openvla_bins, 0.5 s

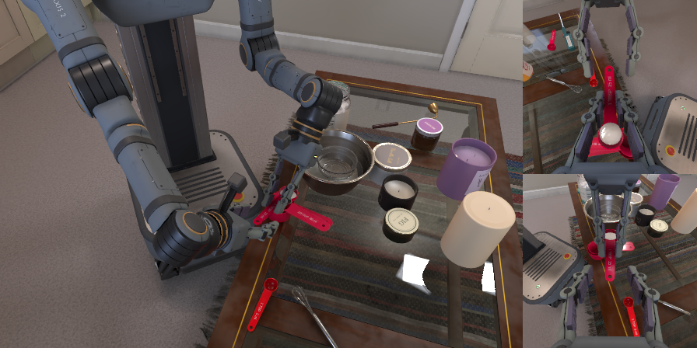R -9 89 786, 48 -2 88, 80 44 -42, 60. L 28 57 822, -39 90 19, -79 -43 42, 18. Camera 1249, 0 -69 -72

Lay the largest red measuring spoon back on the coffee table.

80 156 99 123 128 149 240 173 144 113 136 112 103 22
